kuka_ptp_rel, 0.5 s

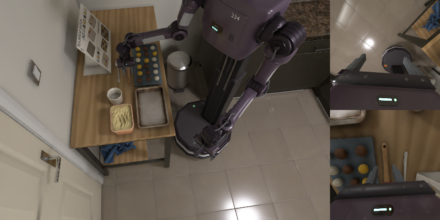R joints -1 13 39 72 -45 -75 -51, 360 -482 856, 0 0 -100, 83 -56 0, 40. L joints -5 -1 6 97 -18 -92 11, 422 240 926, 0 0 -100, 0 -100 0, 110. Torso joints 945. Base. Camera 824 370 2014, -34 -35 -87, -73 68 1

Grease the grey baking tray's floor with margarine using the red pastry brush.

R: PTP_REL {A1 0.29, A2 3.41, A3 -5.86, A4 -8.86, A5 6.31, A6 8.19, A7 -1.52}
R: GRIP(34.1)
L: PTP_REL {A1 0.00, A2 0.00, A3 0.01, A4 -0.05, A5 -0.01, A6 0.06, A7 0.00}
